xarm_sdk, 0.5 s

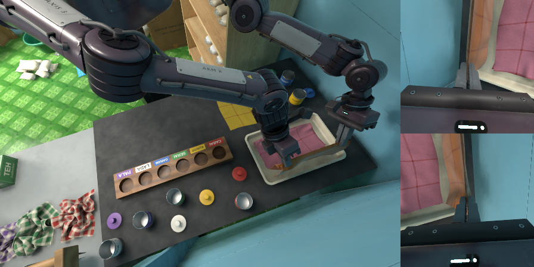R 661 63 131, 58 2 -82, 77 -35 53, 3. L 741 240 130, 43 -33 -84, -77 35 -53, 3. Base. Camera 621 -205 693, -36 23 -91, 68 73 -8
right.set_servo_cartesian([661.0, 63.5, 130.9, 146.8, -12.3, 73.6])
right.set_gripper_position(24)
left.set_servo_cartesian([740.6, 240.1, 130.2, -147.7, -5.8, -118.1])
left.set_gripper_position(22)
base.move(0.0, 0.0, 0.0)

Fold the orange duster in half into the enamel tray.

right.set_servo_cartesian([646.3, 65.7, 108.4, 145.6, -12.0, 73.6])
right.set_gripper_position(0)
left.set_servo_cartesian([728.0, 246.2, 108.6, -146.2, -5.6, -118.4])
left.set_gripper_position(0)
base.move(-0.1, 0.1, 0.0)
